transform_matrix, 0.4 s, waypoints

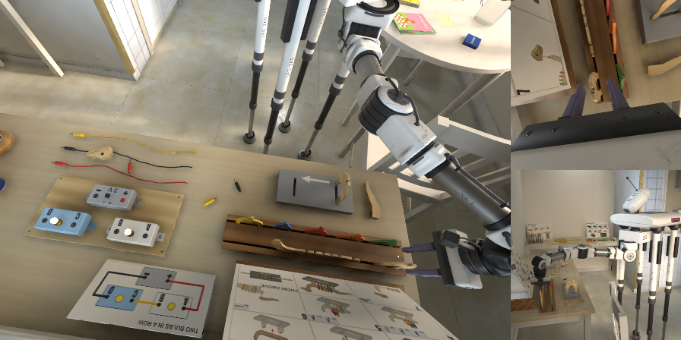R 872 -186 851, -19 -33 -92, -87 50 1, 40. Base. Camera 774 -615 1432, -41 25 -88, 38 92 8
matrix: -0.455 -0.869 -0.194 0.872 -0.805 0.495 -0.328 -0.186 0.381 0.007 -0.924 0.851; gripper: 0.040
base: 0.000 0.000 0.000

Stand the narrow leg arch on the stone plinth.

matrix: -0.455 -0.870 -0.191 0.873 -0.805 0.493 -0.330 -0.186 0.381 0.004 -0.925 0.825
